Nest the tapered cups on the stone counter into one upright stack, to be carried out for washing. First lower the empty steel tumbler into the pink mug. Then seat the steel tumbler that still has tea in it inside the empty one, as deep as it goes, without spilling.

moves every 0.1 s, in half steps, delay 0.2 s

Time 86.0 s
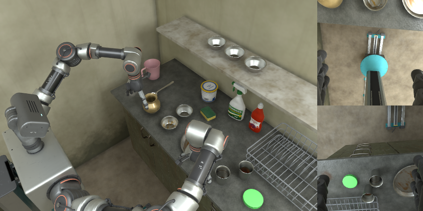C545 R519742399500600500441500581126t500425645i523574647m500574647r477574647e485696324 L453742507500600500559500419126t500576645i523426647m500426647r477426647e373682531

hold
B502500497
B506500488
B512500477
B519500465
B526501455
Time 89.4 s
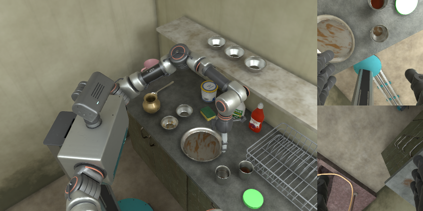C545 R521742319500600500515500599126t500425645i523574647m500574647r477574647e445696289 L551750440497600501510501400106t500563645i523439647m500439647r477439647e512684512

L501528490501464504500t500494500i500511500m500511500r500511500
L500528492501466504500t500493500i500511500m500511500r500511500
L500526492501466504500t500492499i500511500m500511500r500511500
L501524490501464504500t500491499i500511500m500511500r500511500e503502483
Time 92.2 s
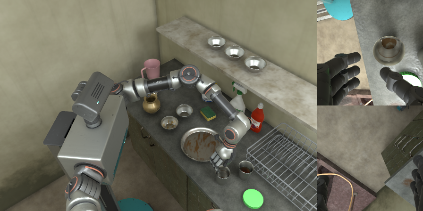C545 R521742319500600500515500599126t500425645i523574647m500574647r477574647e445696289 L552788428481597487588523541030t500525645i523477646m500477646r477477646e521708503

L500534497503466503500
L500530500501474504500
L500522500500484503500e503520506
L500510500500492500500
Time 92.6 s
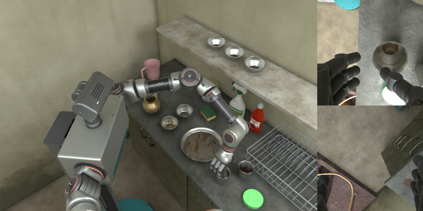C545 R521742319500600500515500599126t500425645i523574647m500574647r477574647e445696289 L552796427481597485575524562030t500525645i523477646m500477646r477477646e522711503

hold
L500500500
hold
L500502500
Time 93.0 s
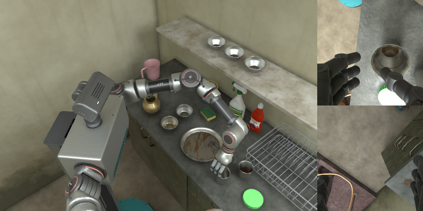C545 R521742319500600500515500599126t500425645i523574647m500574647r477574647e445696289 L552797427482597484573524564031t500525645i523477646m500477646r477477646e522712504

L500510500
L501520499
L501536499
L501550499
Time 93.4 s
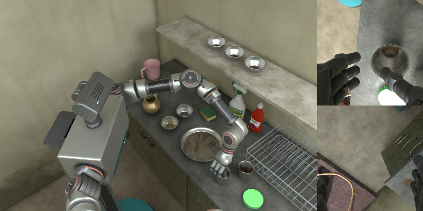C545 R521742319500600500515500599126t500425645i523574647m500574647r477574647e445696289 L552799427482597484573524564031t500525645i523477646m500477646r477477646e522714503

R501500499 L501550499
L500542500
L500530500
L500518500
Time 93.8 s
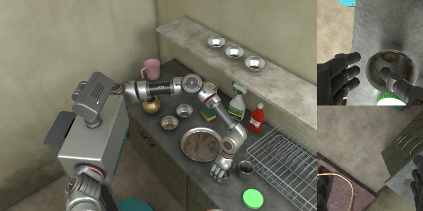C545 R522742319500600500515500599126t500425645i523574647m500574647r477574647e445696289 L552809427482597484573524564031t500525645i523477646m500477646r477477646e523720502

L500508500
hold
hold
Lt500491500i500509500m500509500r500509500
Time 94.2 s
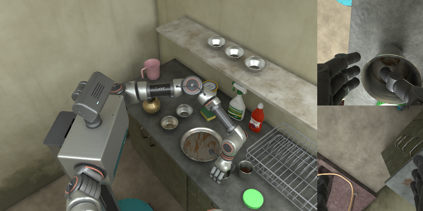C545 R521742319500600500515500599126t500425645i523574647m500574647r477574647e445696289 L552812427482597484573524564031t500525645i523477646m500477646r477477646e523722501

Lt500474492i500518494m500513498r500518494
Lt500471489i500518494m500514498r500518494
Lt500472487i500518493m500514497r500518493
Lt500479488i500513495m500511497r500513495
Lt500477486i500514494m500514496r500514494
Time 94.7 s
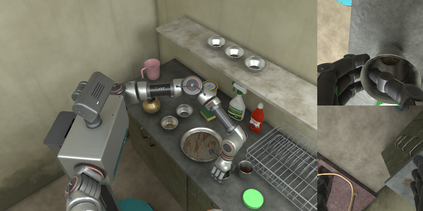C545 R521742319500600500515500599126t500425645i523574647m500574647r477574647e445696289 L552812427482597484573524564000t500502638i523494641m500487646r477493642e523722501

Li500515492m500514495r500515492
Lm500515495
hold
hold
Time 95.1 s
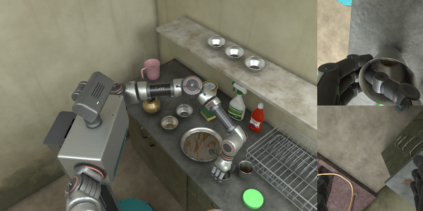C545 R521742319500600500515500599126t500425645i523574647m500574647r477574647e445696289 L552812427482597484573524564000t500500639i523495642m500487647r477494642e523722501

L500490500i499514492
L499476501
L497456503
L497436506
L493416513500496500500
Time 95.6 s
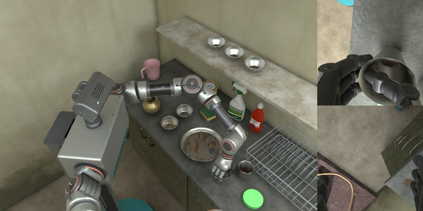C545 R522742319500600500515500599126t500425645i523574647m500574647r477574647e445696289 L552807427482597484573524564000t500500639i523495642m500488647r477494642e523719503

L487404524500494500500
L479404538500488500500
L472412554501482501500
L465428569501480501500e466438579
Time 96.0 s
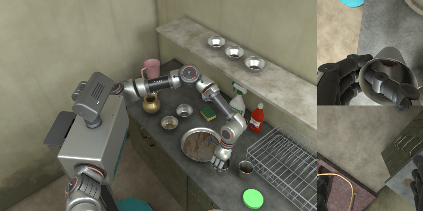C545 R522742319500600500515500599126t500425645i523574647m500574647r477574647e445696289 L549787432484597483569524568000t500500639i523495642m500488647r477494642e520705512

L458446582500478503500e461452591
L455464591500476503500e459482606
L454480595501476501500e455498610
L452492599501476501500e449510610
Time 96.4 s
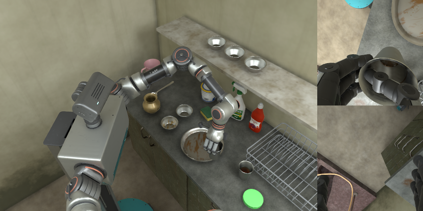C545 R521742319500600500515500599126t500425645i523574647m500574647r477574647e445696289 L541775449486597480557524579000t500500639i523495642m500488647r477494642e511696532

L452500599500474503500e442522609
L454500601501472501500e434524606
L454502601501470501500e428534601
L455502599501470501500e420538598
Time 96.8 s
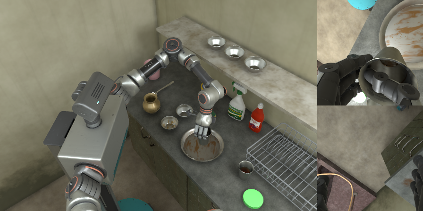C545 R522742319500600500515500599126t500425645i523574647m500574647r477574647e445696289 L530773471491597478540524588000t500500639i523495642m500488647r477494642e499699556

L455502599501470501500e413540591
L455500602501470501500e404552585
L456500601501468501500e397558578
L458502602501468501500
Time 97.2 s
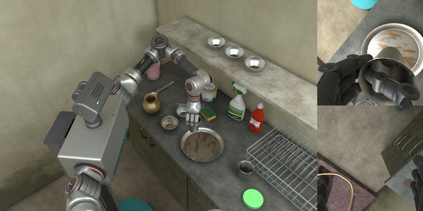C545 R522742319500600500515500599126t500425645i523574647m500574647r477574647e445696289 L521773492496597476519525595000t500500639i523495642m500488647r477494642e479709576

L458502602501468501500
L458502602501466501500
L458502602501466501500
L461500602501466501500
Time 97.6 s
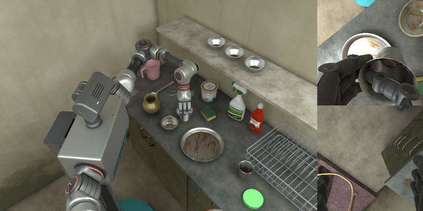C545 R521742319500600500515500599126t500425645i523574647m500574647r477574647e445696289 L511773514502597475495525597000t500500639i523495642m500488647r477494642e454724589

L462500603503466503500
L462502603503466503500e402574499
L462502603501466501500
L462502603501466501500
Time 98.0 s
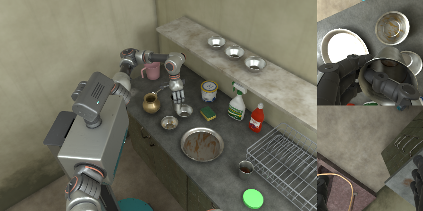C545 R521742319500600500515500599126t500425645i523574647m500574647r477574647e445696289 L503773536508597476471525592000t500500639i523495642m500488647r477494642e430740592

L462502603503464503500e415512489
L464500605501466501500e418490489
L464500605501466501500e425482488
L465500606501466501500e433484487
